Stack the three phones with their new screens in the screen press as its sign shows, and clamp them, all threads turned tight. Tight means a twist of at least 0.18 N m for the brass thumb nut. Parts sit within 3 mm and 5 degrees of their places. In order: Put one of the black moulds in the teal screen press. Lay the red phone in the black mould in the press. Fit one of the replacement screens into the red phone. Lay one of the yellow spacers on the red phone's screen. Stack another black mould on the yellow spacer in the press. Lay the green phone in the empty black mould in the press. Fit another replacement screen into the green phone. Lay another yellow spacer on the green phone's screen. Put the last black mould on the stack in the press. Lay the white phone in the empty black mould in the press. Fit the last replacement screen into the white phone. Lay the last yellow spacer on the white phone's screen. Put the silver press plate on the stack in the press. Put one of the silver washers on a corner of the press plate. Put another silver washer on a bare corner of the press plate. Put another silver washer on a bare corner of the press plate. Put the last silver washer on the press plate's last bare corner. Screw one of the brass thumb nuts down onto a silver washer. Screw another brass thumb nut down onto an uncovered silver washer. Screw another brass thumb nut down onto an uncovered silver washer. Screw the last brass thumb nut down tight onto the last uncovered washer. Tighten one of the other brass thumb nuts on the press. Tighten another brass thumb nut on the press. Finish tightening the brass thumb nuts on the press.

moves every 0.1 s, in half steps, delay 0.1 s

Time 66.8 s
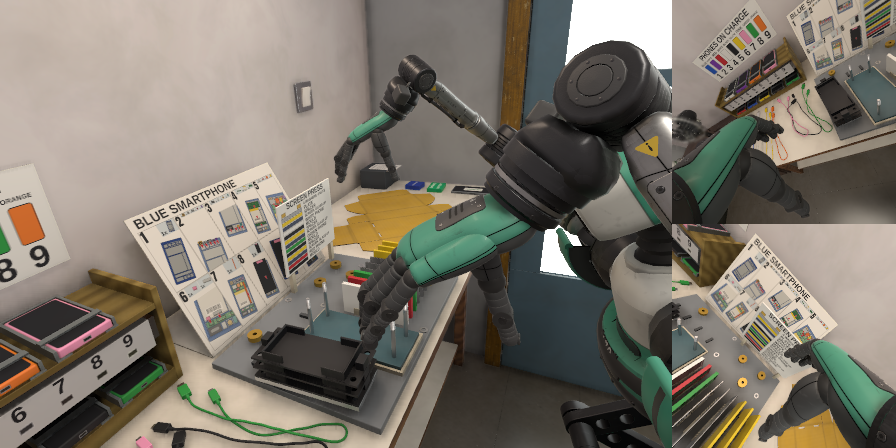C523 R513559453500600499403500526096t515488623i521606624m504606625r487607622l472604602e596560483 L518561325500600500596499473096t515512623i521394624m504394625r487393622l472396602e561567256

hold
R502494499 L502494499
R504480498e497492499 L504482498e493492503
R505464498501500502500e498480496 L506468499501500502500e491482504
R507452497e504464494 L506454499e495466504
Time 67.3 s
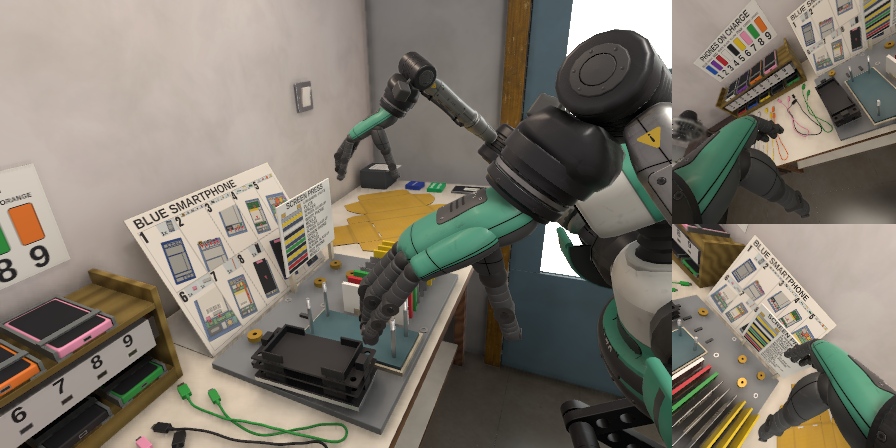C523 R513557453500600499403500526096t515488623i521606624m504606625r487607622l472604602e596560482 L519558325500600500596500473096t515512623i521394624m504394625r487393622l472396602e560566256

R506448499e502458490 L506448499e494460507
R503440501e503452488 L502442499e493456510
R500450500e504454489 L500450500e497458508
R499462498500500500500e507458492 L500460500e503462503
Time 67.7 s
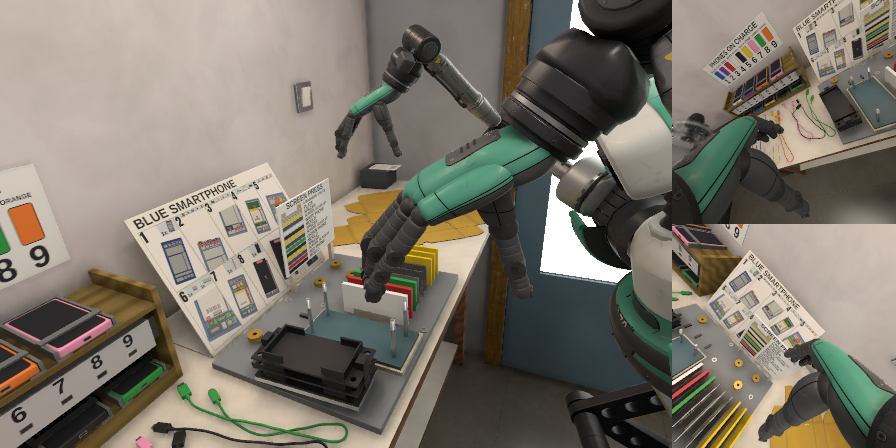C523 R514545453499600499403499526096t515488623i521606624m504606625r487607622l472604602e596551480 L520547324500600500596500473096t515512623i521394624m504394625r487393622l472396602e559558258

R500466500e508462494 L500464500e504464500
R500460500e508460494 L500462500e505464502
R500460500e507458492 L500460500e505462502
R500464500e506462493 L500462500e503466503
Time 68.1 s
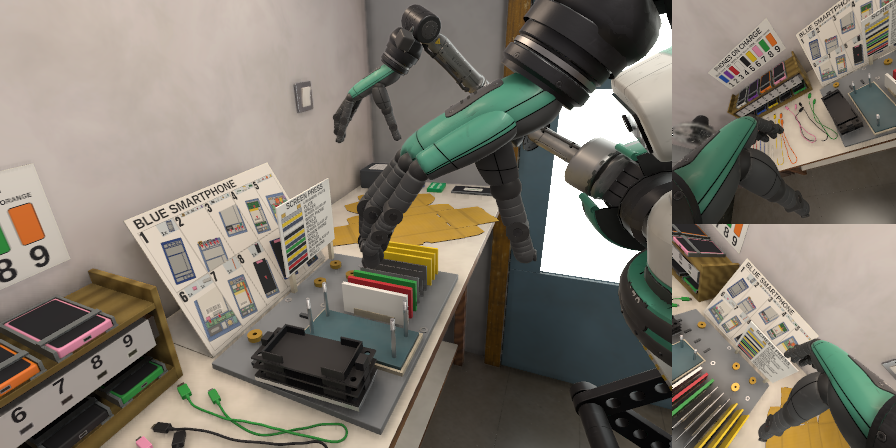C523 R514537453499600499403499526096t515488623i521606624m504606625r487607622l472604602e598542478 L520539324500600500596500473096t515512623i521394624m504394625r487393622l472396602e559550259

R500466500e506462493 L500464500e503466503
R498464501e506462493 L498466501e503468503
R498466501e506464493 L498466501e503468503
R500468500e506466493 L500468500e501468502
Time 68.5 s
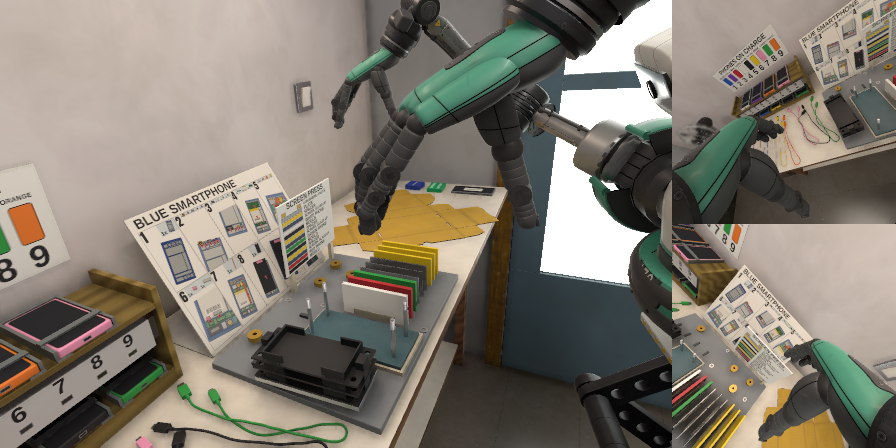C523 R514530453499600499403499526096t515488623i521606624m504606625r487607622l472604602e599534477 L519532324500600500596500473096t515512623i521394624m504394625r487393622l472396602e560543259

R500466500e506462493 L500464500e500468504
R498464501e506460493 L498462501e499468507
R498466501e503462492 L498464501e499468507
R498468501e503464492 L498468501e496472506
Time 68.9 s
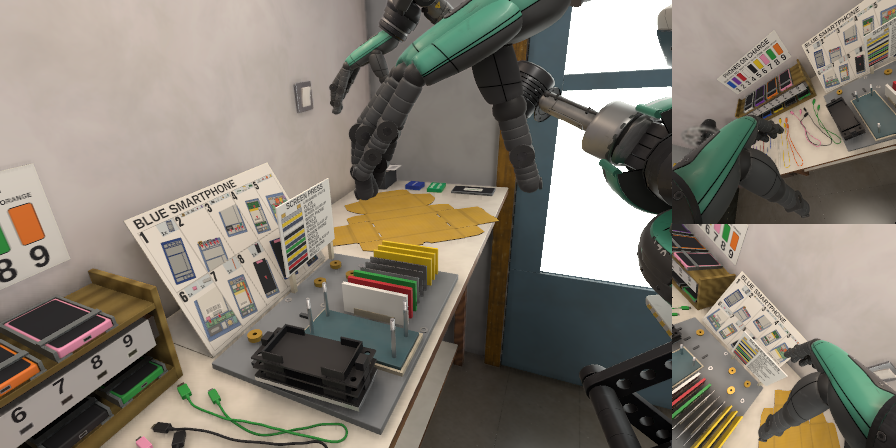C523 R513523453499600499403499526096t515488623i521606624m504606625r487607622l472604602e600526475 L519524324500600500596500473096t515512623i521394624m504394625r487393622l472396602e560537260

R496474502499500498500e502468495 L496474502e497478508
R496484502e503474497 L496482502499500498500e496484506
R497496499 L498494501e495494503
Le495504504
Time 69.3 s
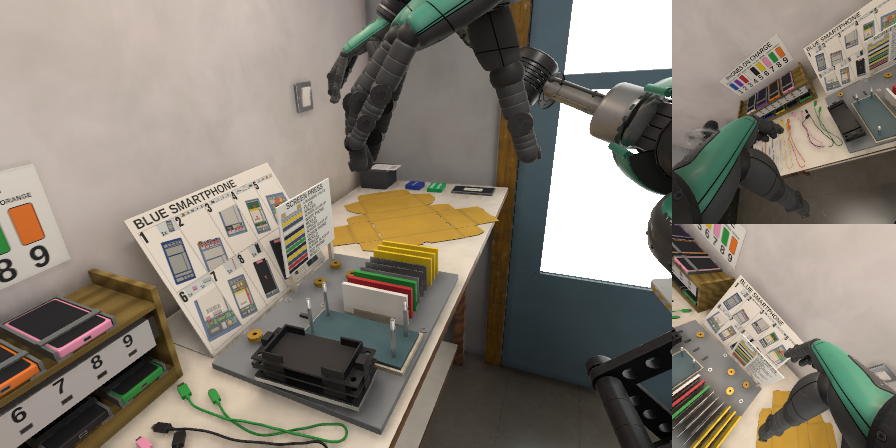C523 R513518453500600499403500526096t515488623i521606624m504606625r487607622l472604602e600519474 L518520325500600500596499473096t515512623i521394624m504394625r487393622l472396602e560532262

hold
hold
hold
L502496499
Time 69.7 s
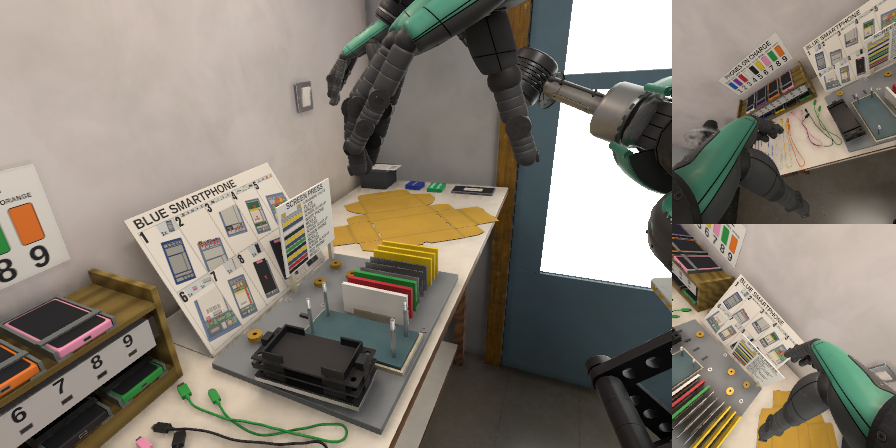C523 R512519453500600499403500526096t515488623i521606624m504606625r487607622l472604602e600520474 L518520325501600499596499473096t515512623i521394624m504394625r487393622l472396602e559532262

R500498496498500501500
R495502489495498503500
R490508478486498504500
R487512468478496506500
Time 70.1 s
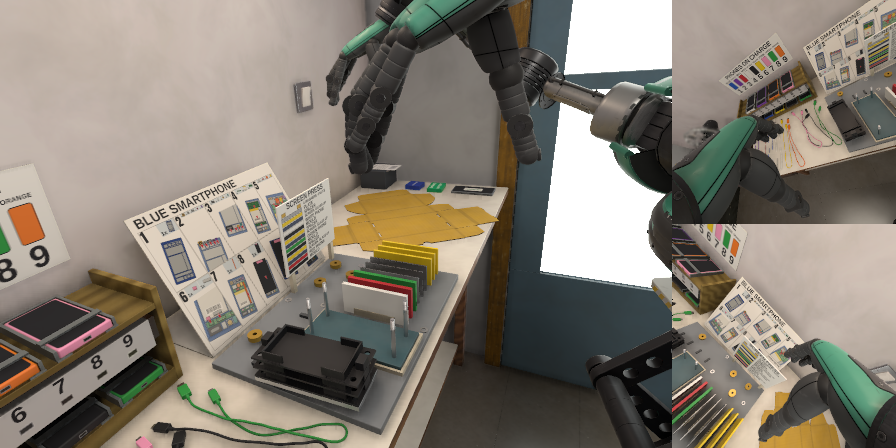C523 R512519452499600496403499525096t515488623i521606624m504606625r487607622l472604602e600520474 L518520325501600499596499473096t515512623i521394624m504394625r487393622l472396602e559532262

R486514456470496507500e503512507
R485516445464496508500e507514510
R484514432455496508500e507518510
R484510424446498507500e505524511
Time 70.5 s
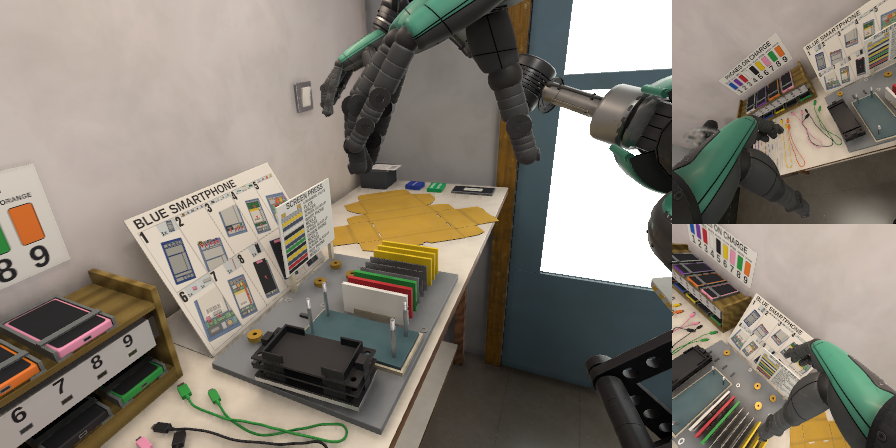C523 R508522441494597475403500523096t515488623i521606624m504606625r487607622l472604602e600523475 L518520325501600499596499473096t515512623i521394624m504394625r487393622l472396602e559532262

R487508416435500504500e507526510
R492498411428500501500e509526514
R499492412419502496500e511530515
R502478415409506489500e511532515
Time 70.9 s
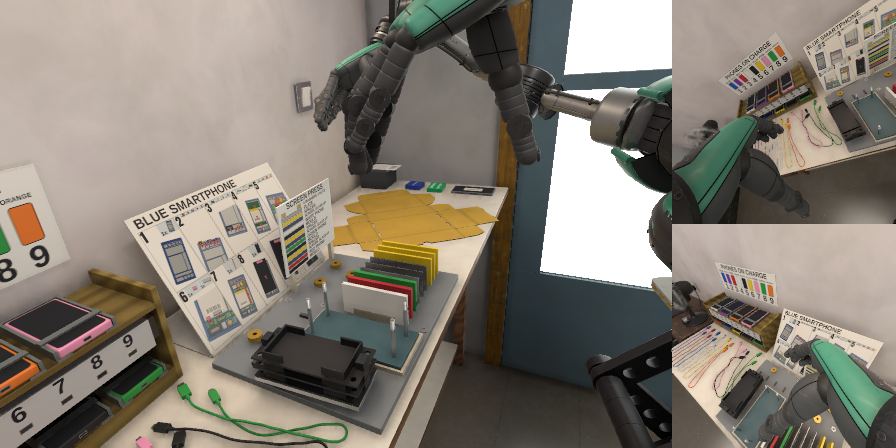C523 R506523422493575434402508520096t515488623i521606624m504606625r487607622l472604602e601527477 L518520325501600499596499473096t515512623i521394624m504394625r487393622l472396602e559532262

R505464425399510483500e514536516
R504458438392512475500e517540517
R501450460385514467500e516540515
R496448486380516456500e518538514
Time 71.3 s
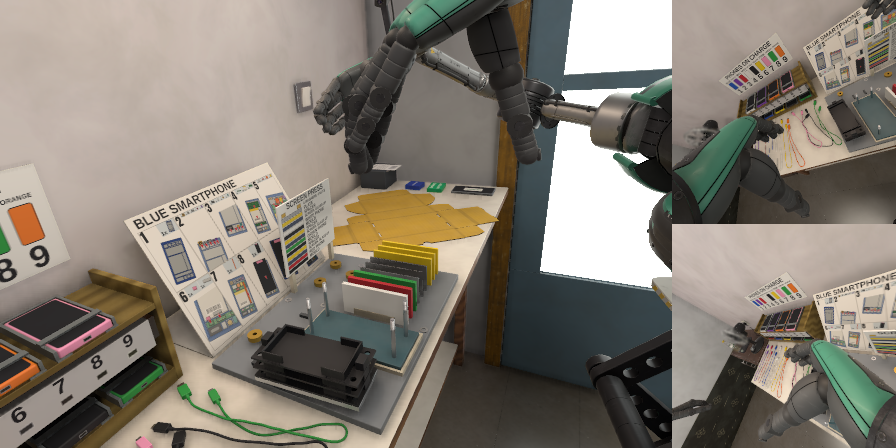C523 R507513407493515401407534512096t515488623i521606624m504606625r487607622l472604602e604534480 L518520325501600499596499473096t515512623i521394624m504394625r487393622l472396602e559532262

R487450515374518446500e523536516
R476460544368520440500e525538515
R466480569363520434500e520540510
R460500589363520429500
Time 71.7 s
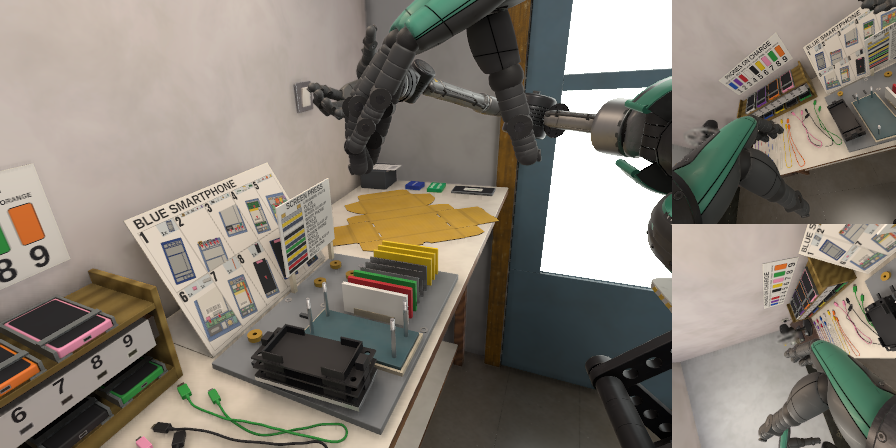C523 R502501412471439427426563476096t515488623i521606624m504606625r487607622l472604602e608542483 L518520325501600499596499473096t515512623i521394624m504394625r487393622l472396602e559532262

R457532602364520426500
R459568605365520424500
R466602597369522422500e518536505
R479636587372526419500e520534504
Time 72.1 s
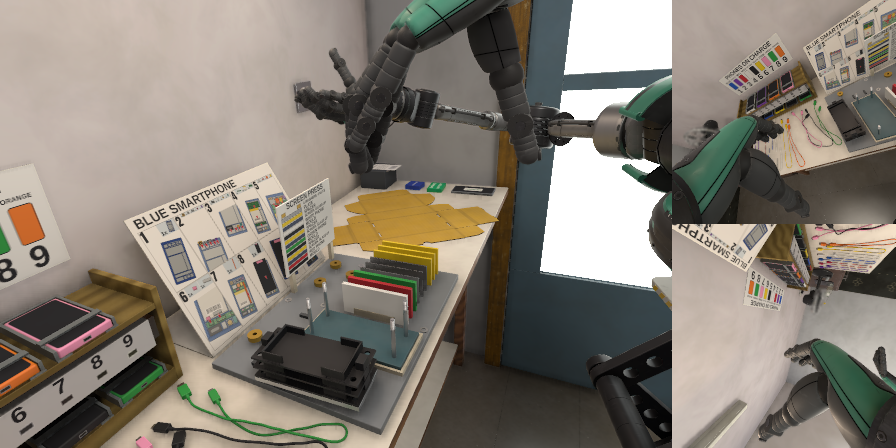C523 R492509436427432504451547427096t515488623i521606624m504606625r487607622l472604602e612549485 L518520325501600499596499473096t515512623i521394624m504394625r487393622l472396602e559532262

R497668570377528416500e519534502
R521682545385532414500e521528503
R542686524398532413500e519524502
R558668506413530417500e513522500
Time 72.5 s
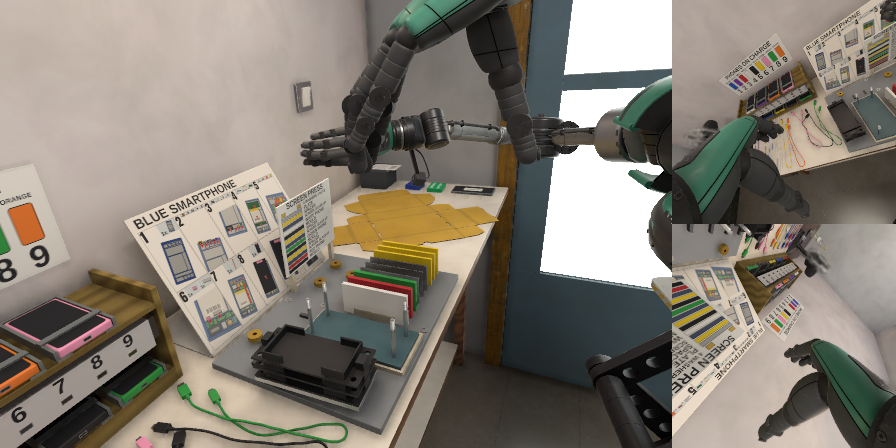C523 R492547450414509550450505414096t515488623i521606624m504606625r487607622l472604602e617556486 L518520325501600499596499473096t515512623i521394624m504394625r487393622l472396602e559532262

R563642493431522422500e508524498
R560610483446512430500e502524495
R556580474458500438500e497524493
R554558468464492446500e494524492
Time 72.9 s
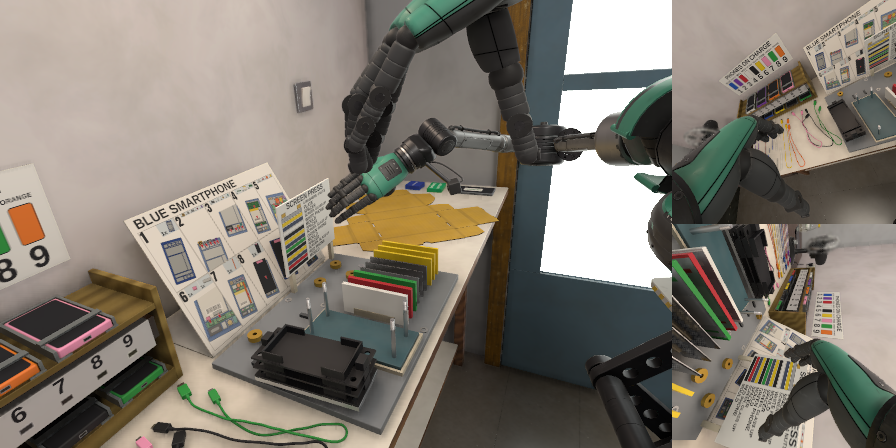C523 R505577448442571541439496421096t515488623i521606624m504606625r487607622l472604602e619560486 L518520325501600499596499473096t515512623i521394624m504394625r487393622l472396602e559532262

R552542465465484454500e496524491
R549526464466480461500e496522491
R550514461466476465500e498522490
R548504462467476471500e496522491
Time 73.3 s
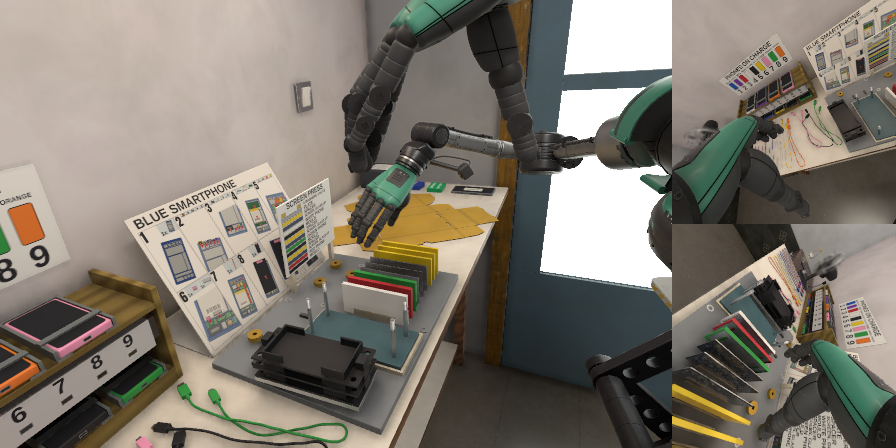C523 R517586440465592516447494415096t515488623i521606624m504606625r487607622l472604602e619565484 L518520325501600499596499473096t515512623i521394624m504394625r487393622l472396602e559532262

R546496465467476476500e498520492
R543492469468476479500e499518494
R538484473471476485500e499516494
R536482477474478488500
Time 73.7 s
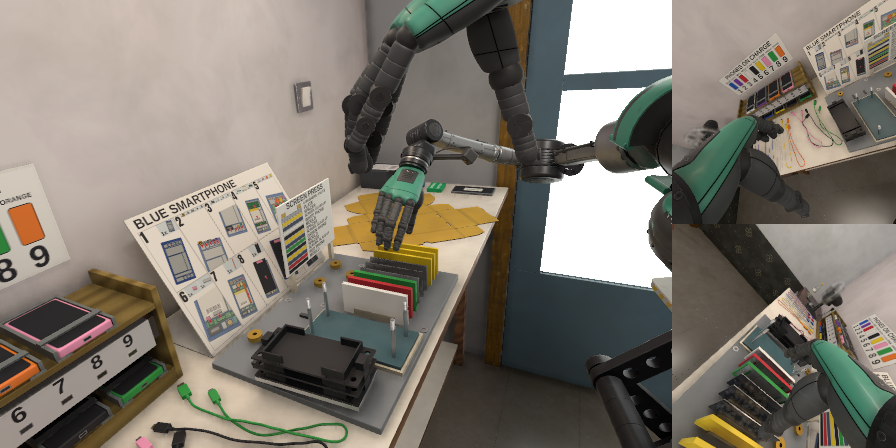C523 R527585431480597489461482410096t515488623i521606624m504606625r487607622l472604602e619569482 L518520325501600499596499473096t515512623i521394624m504394625r487393622l472396602e559532262

R532482483478482490500
R525484486481484493500
R520486491484486494500
R515490493487490495500
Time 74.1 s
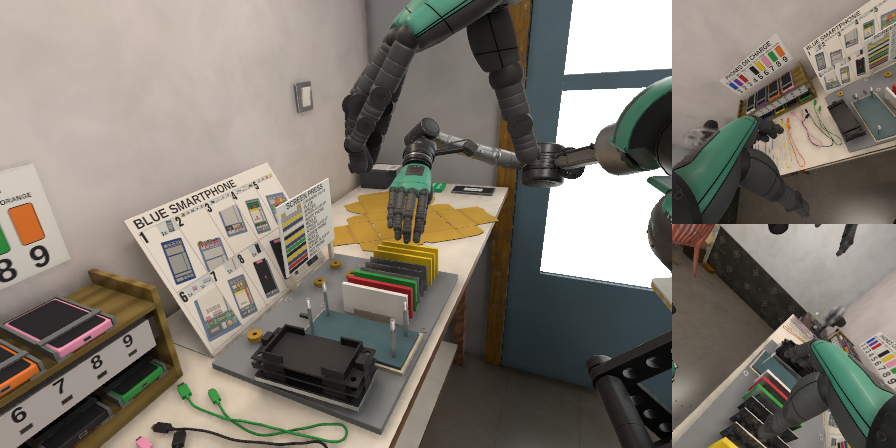C523 R533582427488595472472470409096t515488623i521606624m504606625r487607622l472604602e619572482 L518520325501600499596499473096t515512623i521394624m504394625r487393622l472396602e559532262

R509492496492494497500
hold
R502498499
hold
hold
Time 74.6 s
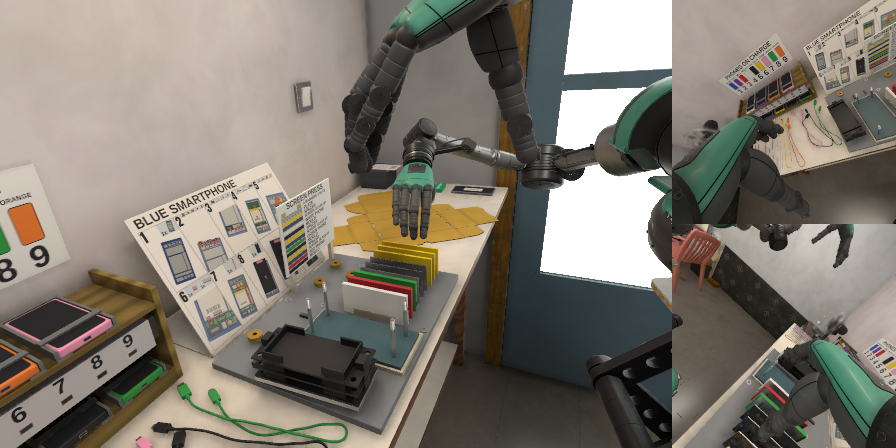C523 R535580426491594467475466409096t515488623i521606624m504606625r487607622l472604602e619572481 L518520325501600499596499473096t515512623i521394624m504394625r487393622l472396602e559532262

B502503496
B510512483
B520523465
B529533449
B534538442
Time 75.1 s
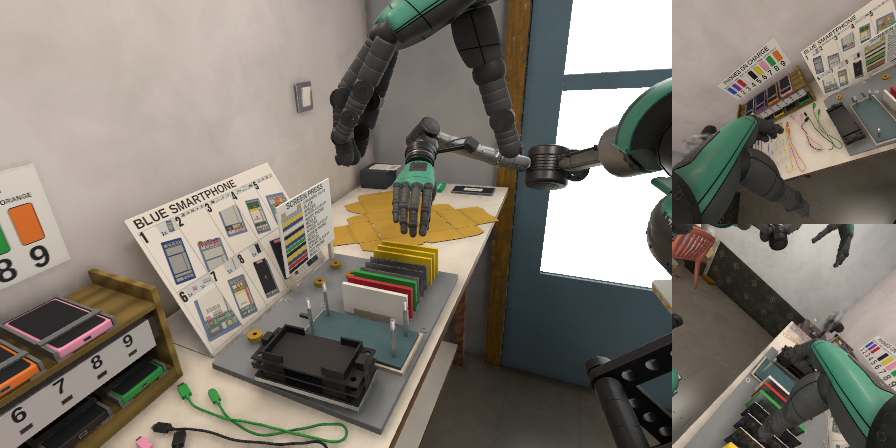C523 R535580429489594468471466411096t515488623i521606624m504606625r487607622l472604602e619572479 L514519328500600499595500468096t515512623i521394624m504394625r487393622l472396602e550532263

B535539441
B531533449
B522524462
B510512481
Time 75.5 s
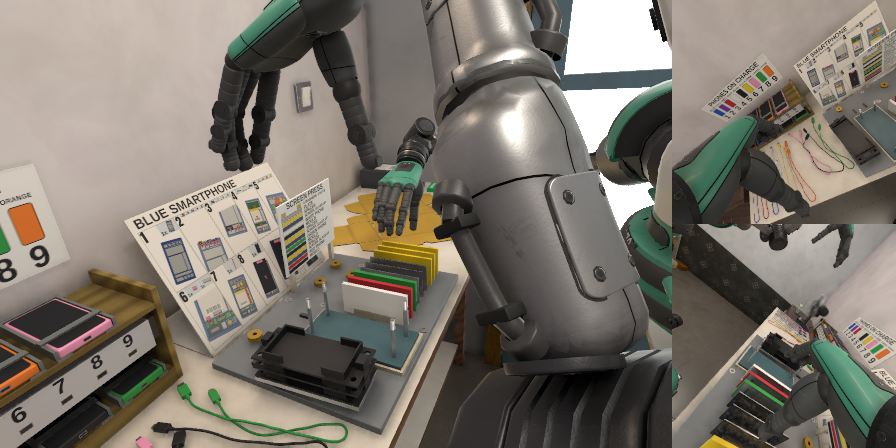C523 R527581432485594470456467416096t515488623i521606624m504606625r487607622l472604602e621572469 L489521336501600500589499454096t515512623i521394624m504394625r487393622l472396602e517532267

hold
hold
hold
hold
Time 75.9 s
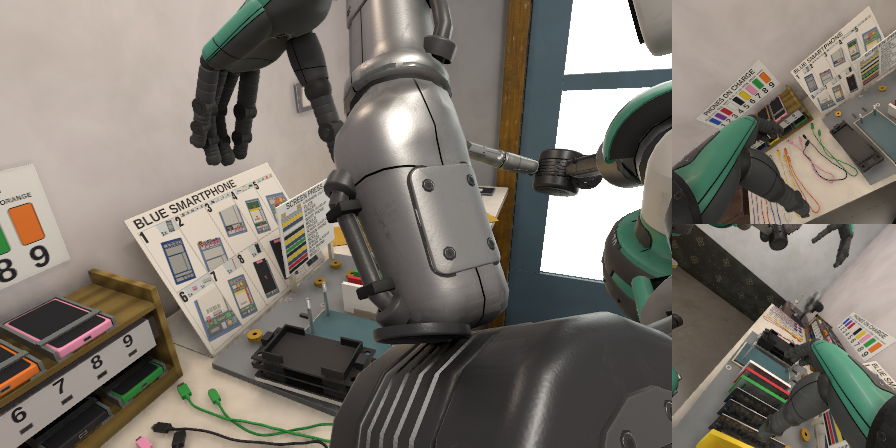C523 R528580434483594470454466418096t515488623i521606624m504606625r487607622l472604602e621572468 L487520340500600499587499451096t515512623i521394624m504394625r487393622l472396602e511532269

hold
hold
hold
hold
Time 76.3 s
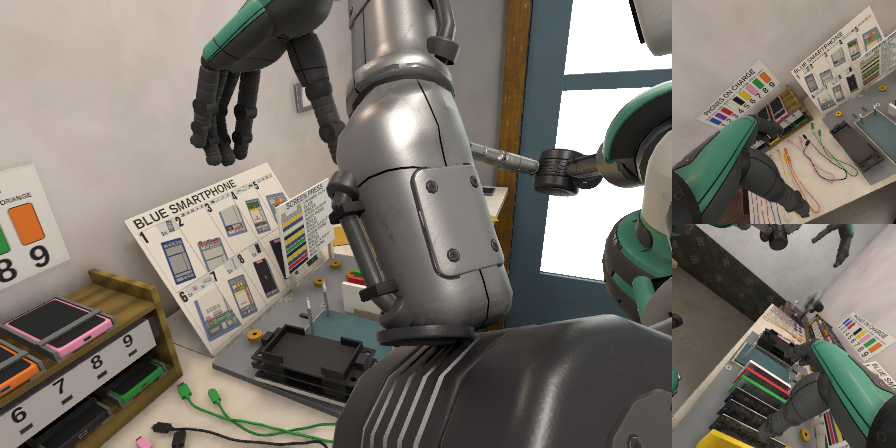C523 R527581434484594470454466418096t515488623i521606624m504606625r487607622l472604602e621572468 L486520339501600499587499451096t515512623i521394624m504394625r487393622l472396602e511532269

hold
hold
E501506
E506527
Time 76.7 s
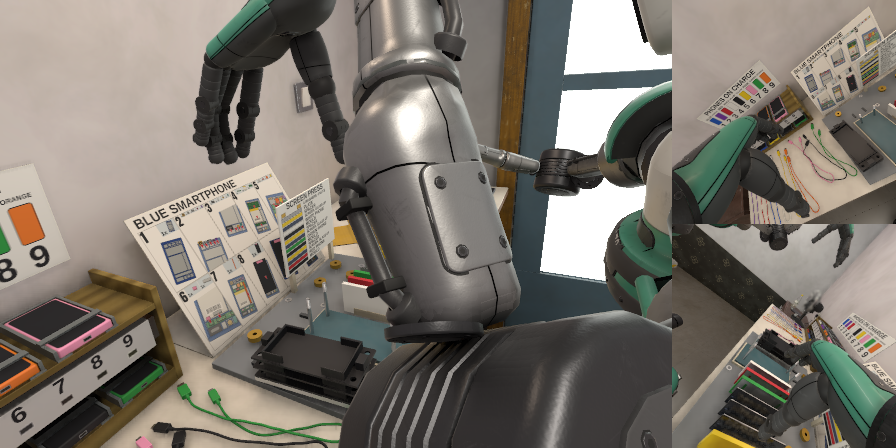C523 R527580434483594470454466418096t515488623i521606624m504606625r487607622l472604602e621572468 L487520339500600499587499451096t515512623i521394624m504394625r487393622l472396602e511532269

E514559
E521589
E525605
E523599
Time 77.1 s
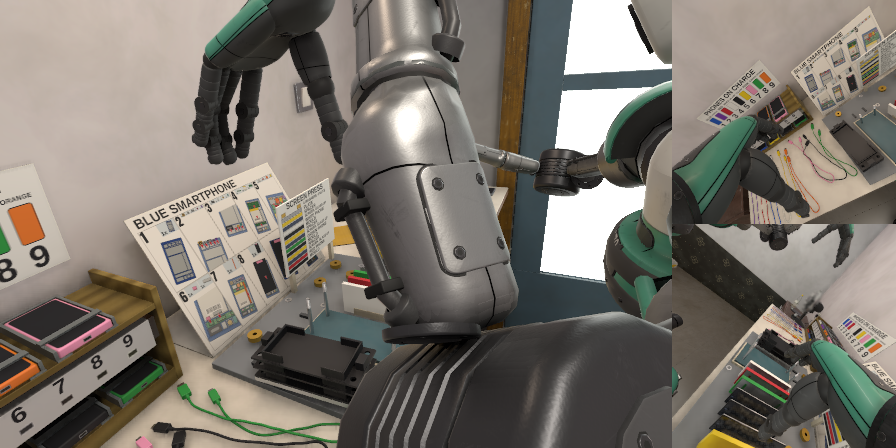C523 R527580434483594470454466418096t515488623i521606624m504606625r487607622l472604602e621572468 L487520339500600499587499451096t515512623i521394624m504394625r487393622l472396602e511532269

E517572
hold
hold
hold
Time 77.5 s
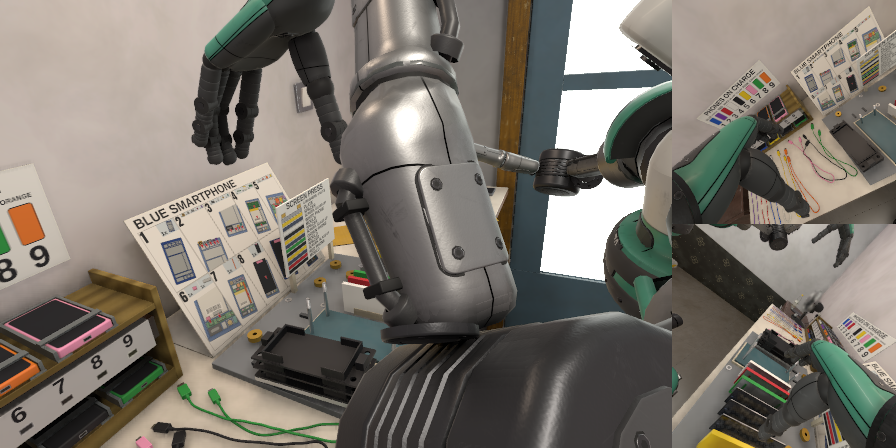C523 R527580434483594470454466418096t515488623i521606624m504606625r487607622l472604602e621572468 L487520339500600499587499451096t515512623i521394624m504394625r487393622l472396602e511532269

hold
hold
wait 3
Li501500500r500513502l500503502
Li502500500m501500500r501546492l502524507
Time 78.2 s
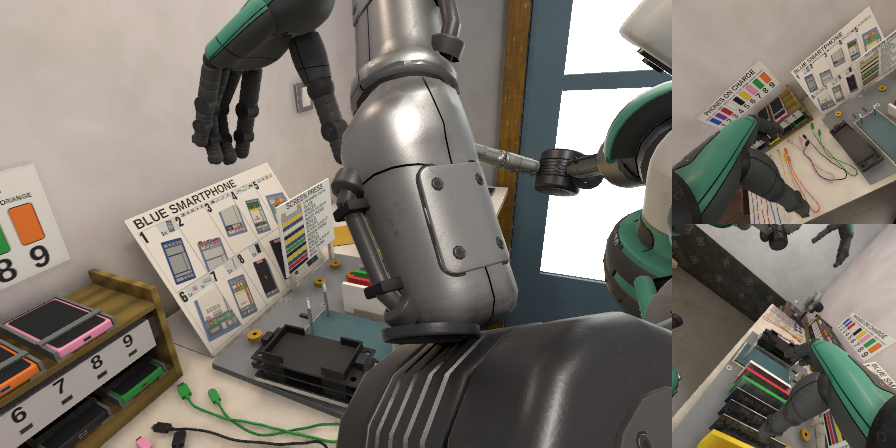C523 R527580434483594470454466418096t515488623i521606624m504606625r487607622l472604602e621572468 L487520339500600499587499451096t515512623i521394624m504394625r487393622l472396602e511532269

Lm502500500r502561468l506556494
Li502500500r502550450l507561465
Lr501521456l504539454
Lr501505475l502510464
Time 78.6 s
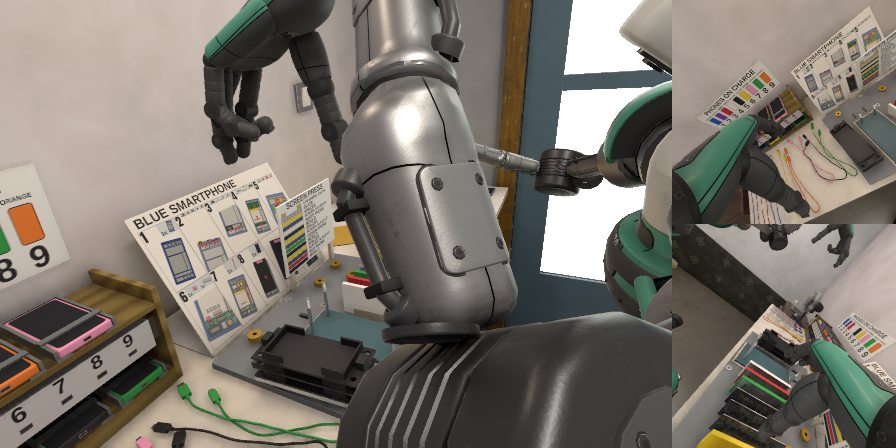C523 R527580434483594470454466418096t515488623i521606624m504606625r487607622l472604602e621572468 L487520339500600499587499451096t515512623i523395624m506394625r490459583l478459585e511532269

Ll500500488
Lr501500496l501500497
Ll501500498
Ri501500500r500487501l500497502 Ll500499497
Ri502500500m501500500r500460494l502476507
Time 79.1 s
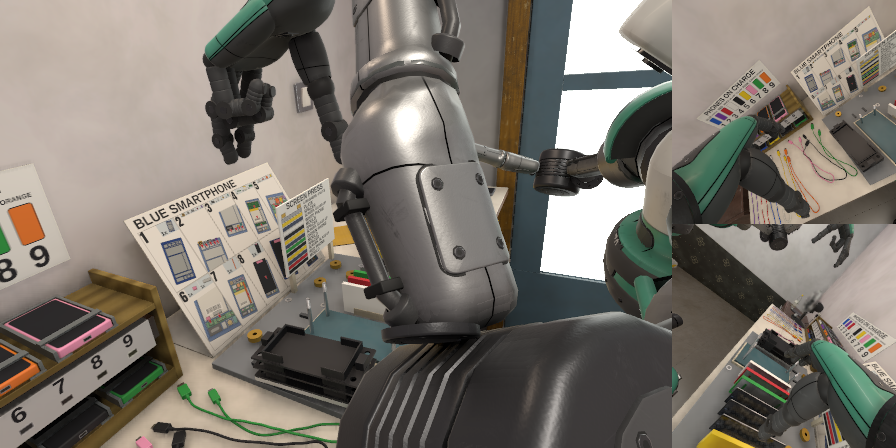C523 R527580434483594470454466418096t515488623i521606624m504606625r487607622l472604602e621572468 L487520339500600499587499451096t515512623i524395624m506394625r490460567l479462562e511532269

Rm502500500r502439468l506444494
Ri502500500m502500500r503449451l507439465
Rr502475452l504461454
Rr501495473l502490464
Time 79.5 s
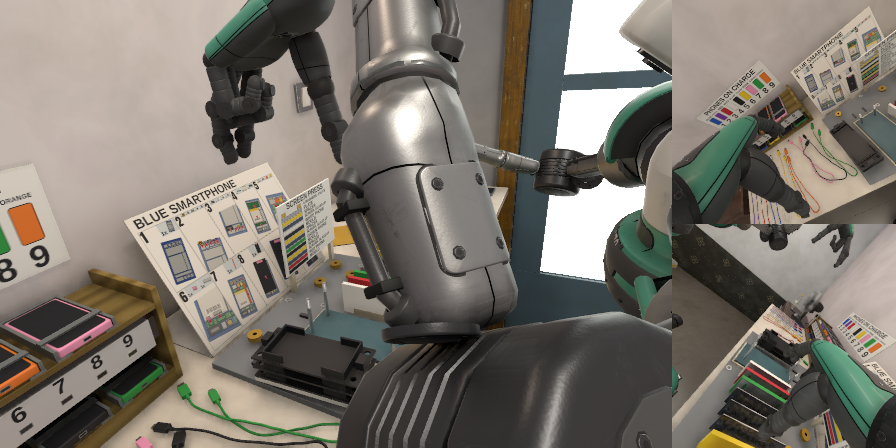C523 R527580434483594470454466418096t515488623i523605624m506606625r489545593l477549597e621572468 L487520339500600499587499451096t515512623i524395624m506394625r490460566l478461560e511532269

Rl500500488
Rt500501500i500497501m500499500l501501495
R494500490502500499500t500505501i500495501m500495500 L500504500500502500500
R484502477503500498500 L497508499503506501500e506504487
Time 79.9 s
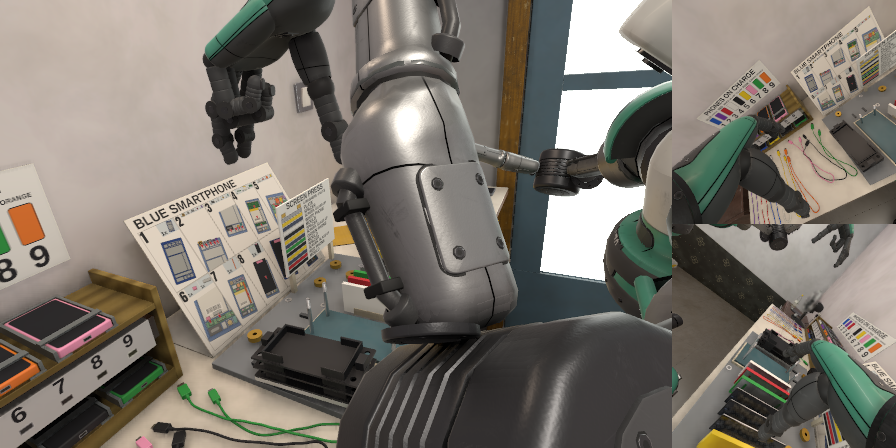C523 R527580434483594470454466418096t515488623i524605625m506606625r490540566l478538562e621572468 L487520339500600499587499451096t515512623i524395624m506394625r490460566l478461560e511532269

R465504454505498497500t500504501m500495500 L494516501505512501500e513508476
R447508432510496496500m500498500l500500499 L493522500505516501500
R433510414513496494500 L488534500508522502500
R429510407513498494500 L484546500511530503500
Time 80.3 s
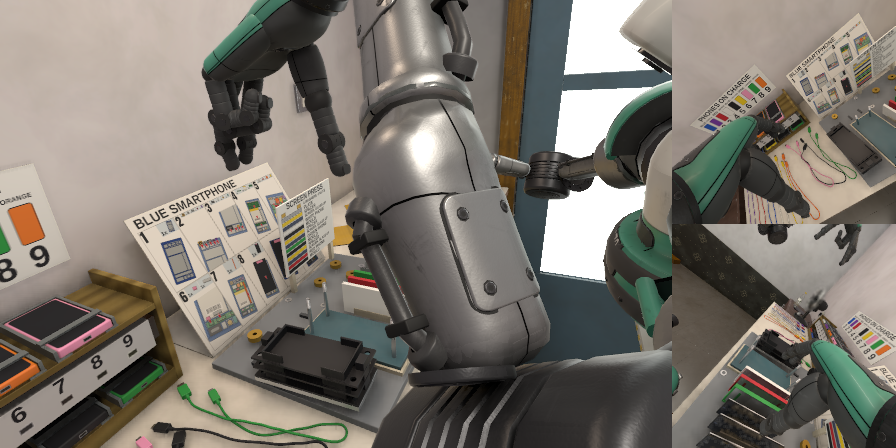C523 R521582426486596474454470416092t515493624i524600625m506601625r490540566l479539560e613573466 L486523340500600502583501444096t515512623i524395624m506394625r490460566l478461560e513534265

R428510406513498494500 L482552502514536503500
R428510406514496496500 L483554503515538505500
R425510405514496496500 L483554503515538505500
R425512405513496494500e409476443 L482556504514538503500
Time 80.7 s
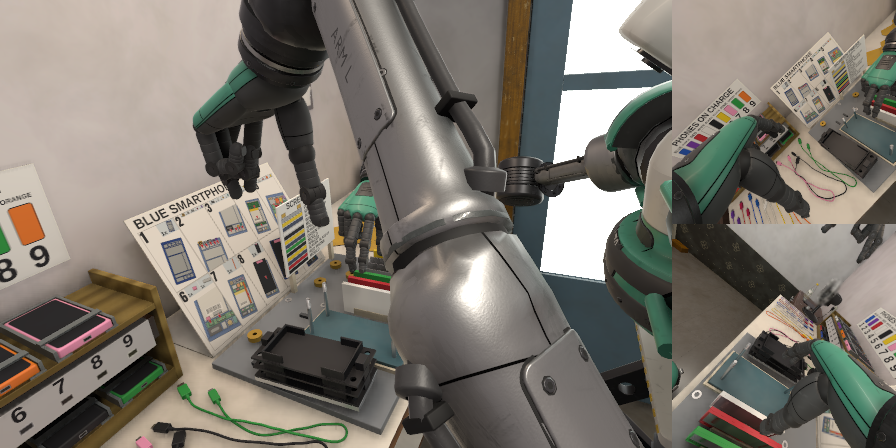C523 R506584407491598483455481413092t515493624i524600625m506601625r490540566l479539560e593573458 L482533341499599510568509427096t515512623i524395624m506394625r490460566l478461560e520540255

R427512407513498494500 L480554503514538503500
R427512407513498494500 L480554503516536504500
R430520409512496497500 L480554503516536504500
R435534413512496497500 L482556504514538503500
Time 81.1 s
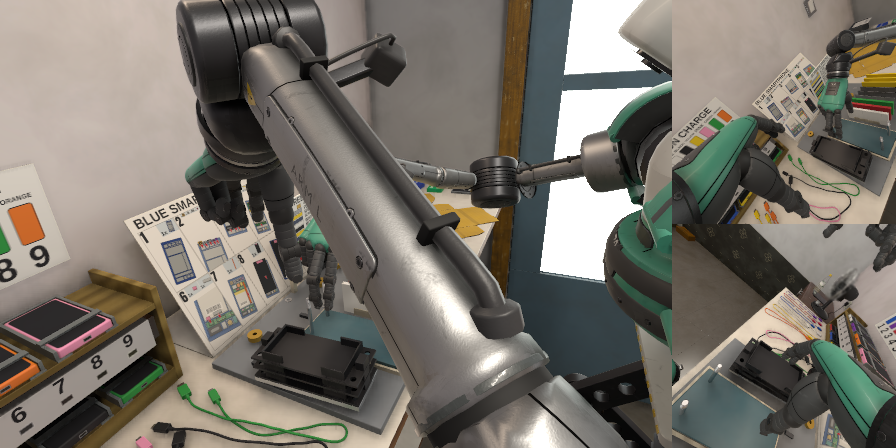C523 R491587389497600492457491410092t515493624i524600625m506601625r490540566l479539560e574567444 L479544342500598520546518413096t515512623i524395624m506394625r490460566l478461560e527542248

R451550436508498498500 L482556504514538503500
R472556466504500500500 L482556504514538503500
R489544490 L482556504515538505500
R497520499 L482554509515538505500
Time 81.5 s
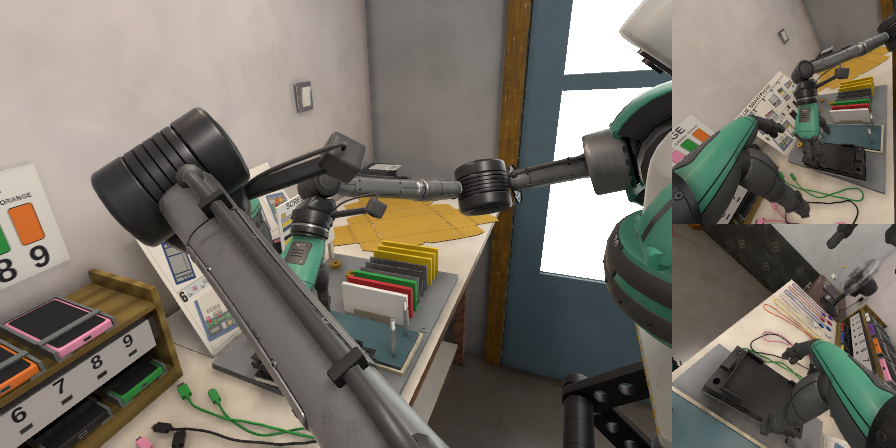C523 R481596375499600498459498409092t515493624i524600625m506601625r490540566l479539560e565565430 L475556343505595530521528406096t515512623i524395624m506394625r490460566l478461560e528544247

L481554507513538506500
L482556504512538504500e471526529
L482556504514538503500
L480554505515536505500
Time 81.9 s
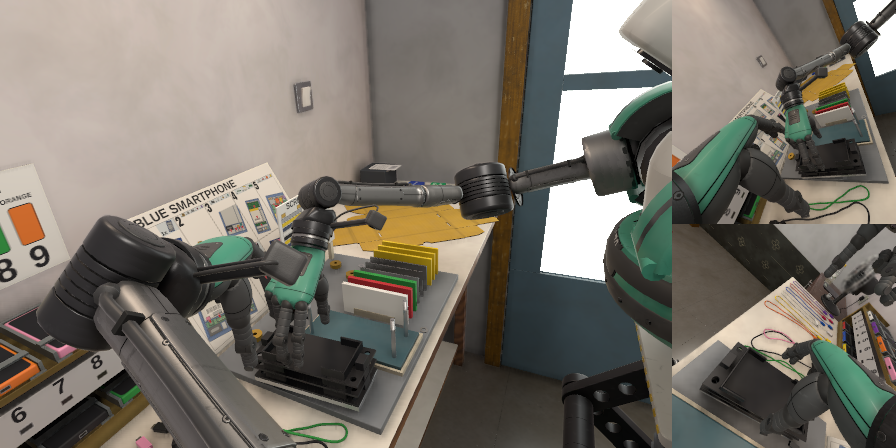C523 R481598375499600498458498409092t515493624i524600625m506601625r490540566l479539560e565566429 L471567344511592537495538408096t515512623i524395624m506394625r490460566l478461560e524549252

L480556505513536506500
L480556505512538504500
L484548505511534503500
L487538506509526504500
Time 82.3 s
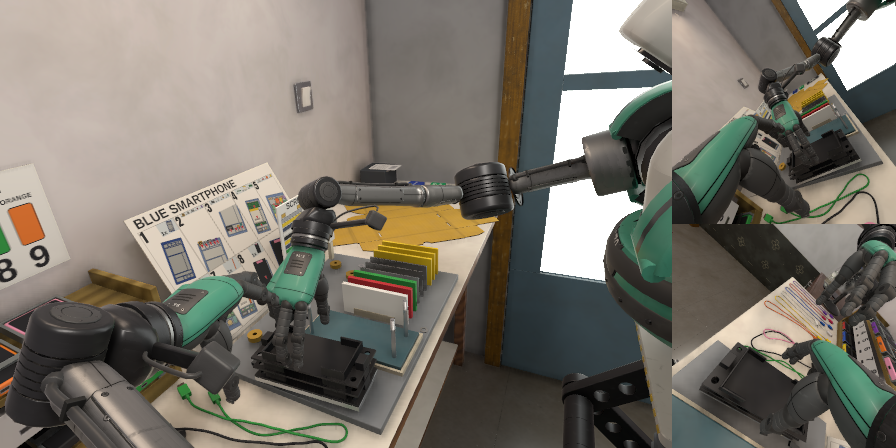C523 R481598375499600498458498409092t515493624i524600625m506601625r490540566l479539560e565566429 L467579345519589542470546416096t515512623i524395624m506394625r490460566l478461560e516556261

L490526504507518503500
L496516500504512502500
L497508499501508502500
L497506499501506502500
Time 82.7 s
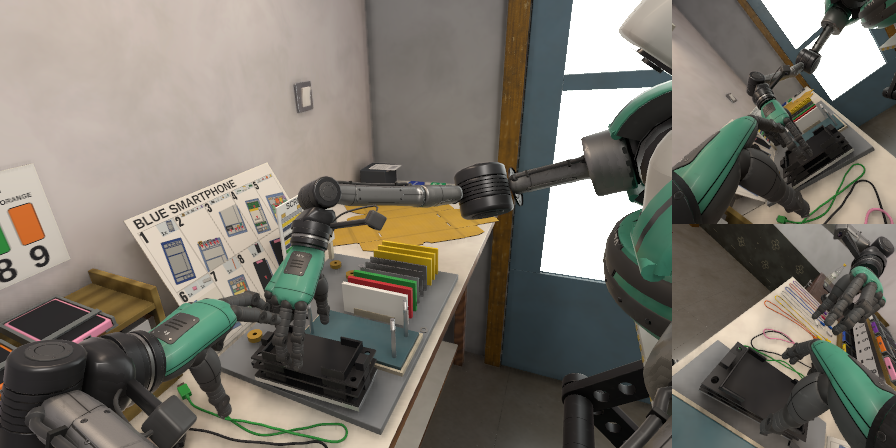C523 R481598375499600498458498409092t515493624i524600625m506601625r490540566l479539560e565566429 L465585346524586544458550425096t515512623i524395624m506394625r490460566l478461560e513561269

L498504501
hold
L500500500
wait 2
R500510500
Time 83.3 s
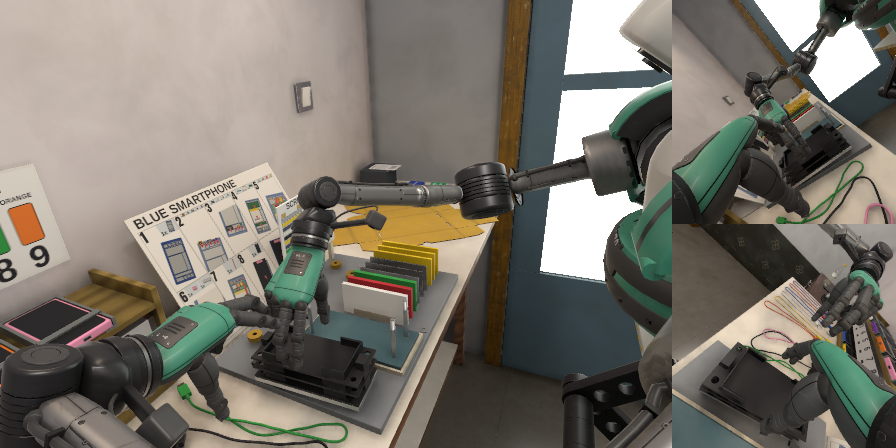C523 R481598375499600498458498409092t515493624i524600625m506601625r490540566l479539560e565566429 L465586346524586544456550426096t515512623i524395624m506394625r490460566l478461560e512561271

R501524502
R503530501
R503526501
R500522500
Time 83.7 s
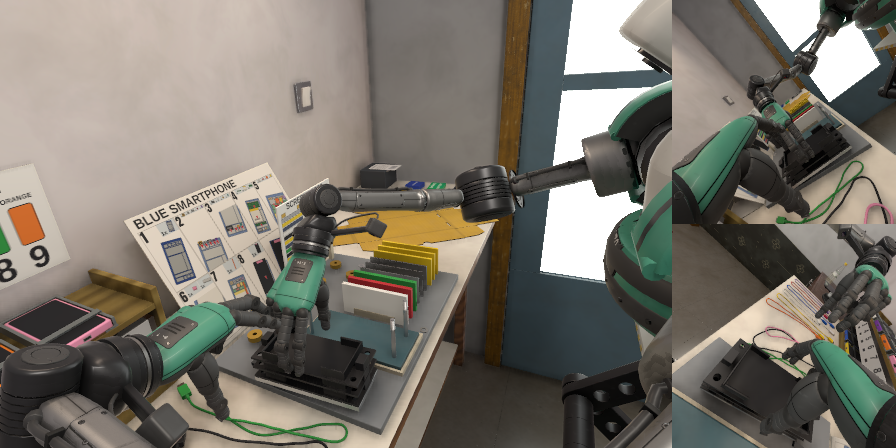C523 R481602375499600498458498409092t515493624i524600625m506601625r490540566l479539560e565568429 L465586346524586544456550426096t515512623i524395624m506394625r490460566l478461560e512561271

R500520500
R500512500
hold
hold
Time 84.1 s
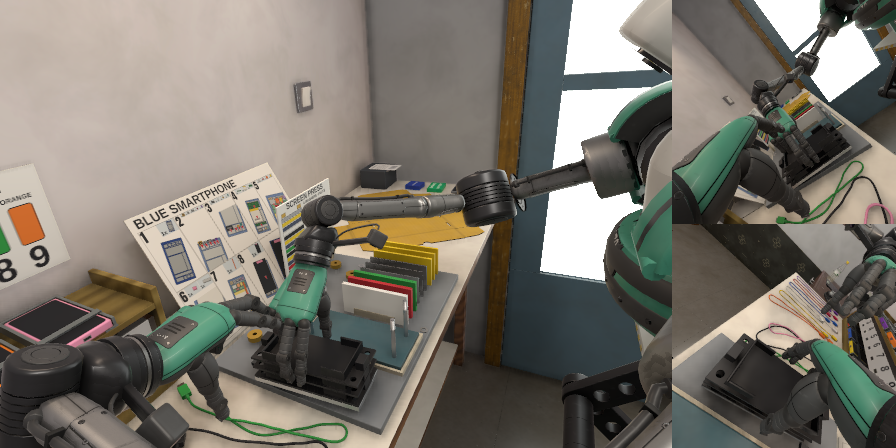C523 R481606375499600498458498409092t515493624i524600625m506601625r490540566l479539560e566569429 L465586346524586544456550426096t515512623i524395624m506394625r490460566l478461560e512561271

Rt500501500i500499500m500499500
R502500499t500505500i500495500m500495500
Rt500505500
Rt500505500i500495500m500495500
Rt500505500i500495500m500495500
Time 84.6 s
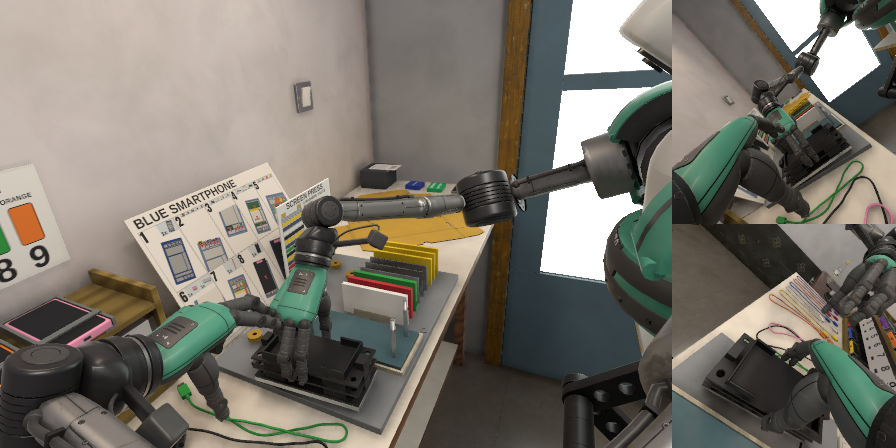C523 R481606375499600498458498409083t515498624i524595625m506596625r490540566l479539560e566570429 L465586346524586544456550426096t515512623i524395624m506394625r490460566l478461560e512561271

Rt500505500i500495500m500495500
Rt499500500i500501500m500495500
Rt500512501i500495501m500495500r500500499
Rt501531499i499486501m500487499r500500497l500501498
Rt503548493i498477499m500479497l501500497
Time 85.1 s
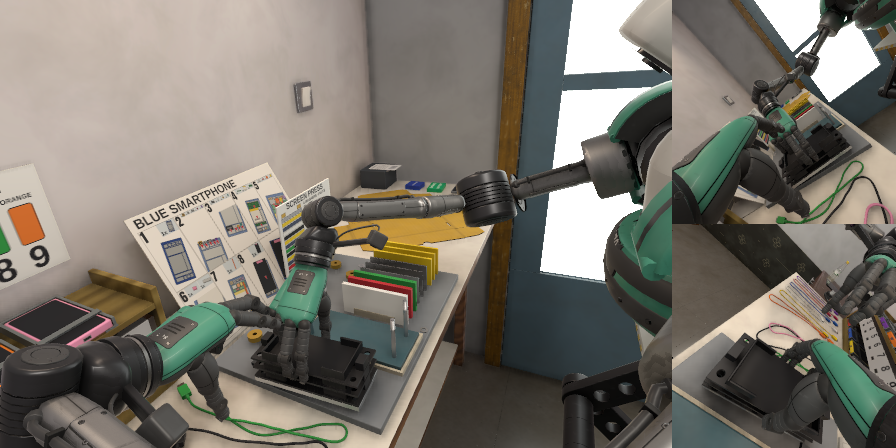C523 R481606375499600498458498409078t515499624i524593626m506592625r490540566l479539560e566570429 L465586346524586544456550426096t515512623i524395624m506394625r490460566l478461560e512561271

Rt503549491i498476499m500477496r500500497l501501497
Ri498475499m500476496r500500497l501501497
Rt503547490i499473498m500477496r500500497
Rt504546489i499473498m500486498r500500497l500500498
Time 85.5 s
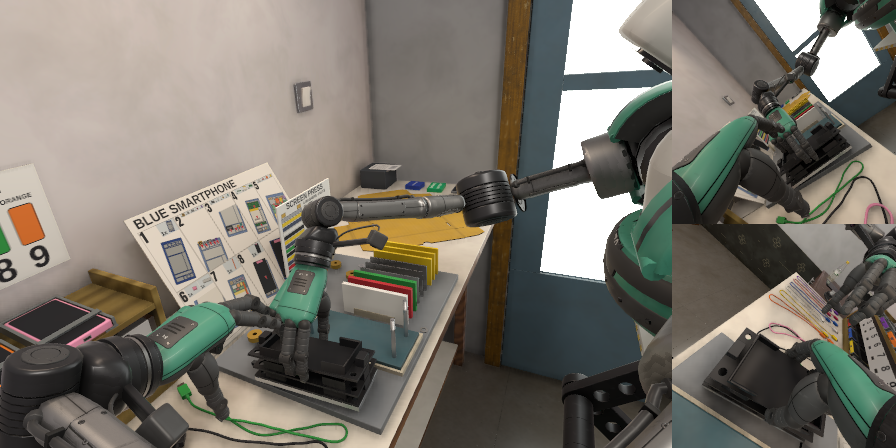C523 R481606375499600498458498409066t514506625i523591625m506583624r490540562l479540556e566570429 L465586346524586544456550426096t515512623i524395624m506394625r490460566l478461560e512561271

Rt505546489r500500497l500500498
Rt504542492i498477499m499489499
Rt502520499i499490501m499495500r500501500
Rt500499500i499500500m500499500r500500502l500500501
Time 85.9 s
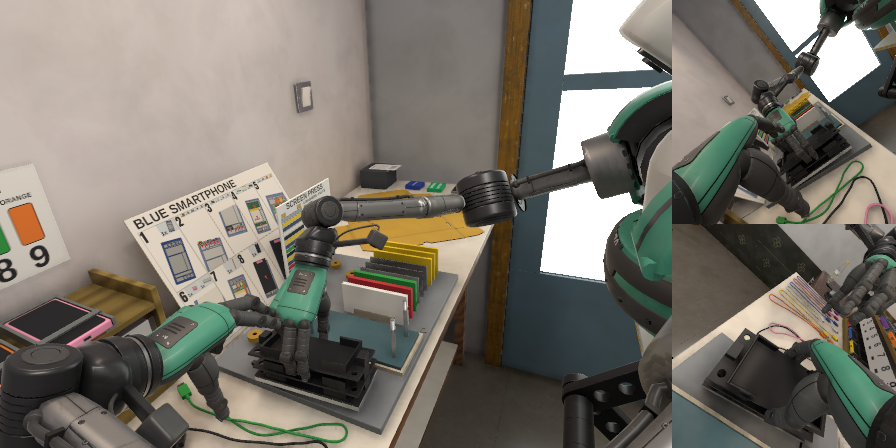C523 R481606375499600498458498409065t514506625i524589625m507582624r490540559l479540553e566570429 L465586346524586544456550426096t515512623i524395624m506394625r490460566l478461560e512561271

Ri500501500m500501500
Rt500499500i500501500m500501500
Ri500502500m500502500
Rt500498500i500504500m500504500
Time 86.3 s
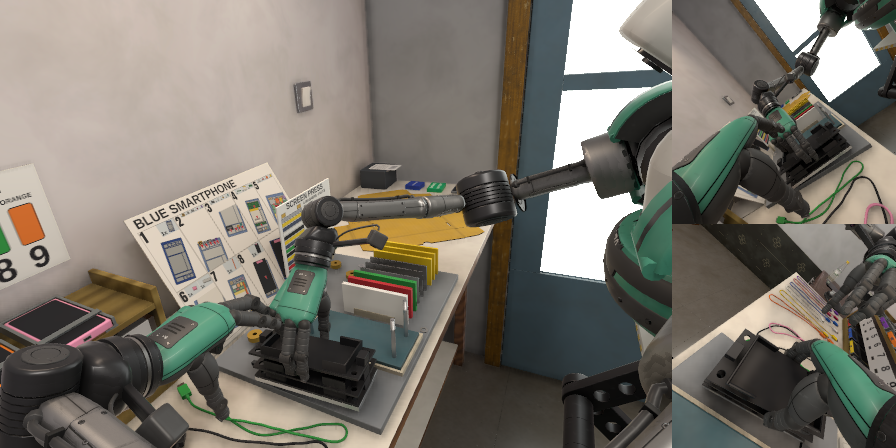C523 R481606375499600498458498409071t514502625i524591625m506584624r490540561l478540554e566570429 L465586346524586544456550426096t515512623i524395624m506394625r490460566l478461560e512561271

Rt501492500i500509500m500515500r500500502l500500502
Rt501490499i500510500m500519500
Rt501494499i500505500m500518499r500500502
Rt500499500m500506500r500500502l500500502
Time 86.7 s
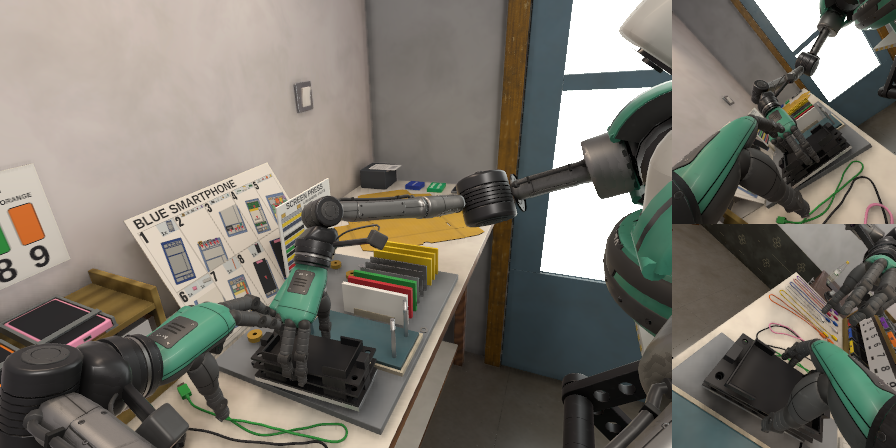C523 R481606375499600498458498409089t515495624i524600625m506597625r490540562l478540556e566570429 L465586346524586544456550426096t515512623i524395624m506394625r490460566l478461560e512561271

Ri500498500m500498500r500500502
Rm500495501r500500502
Rr500500502l501500501
hold
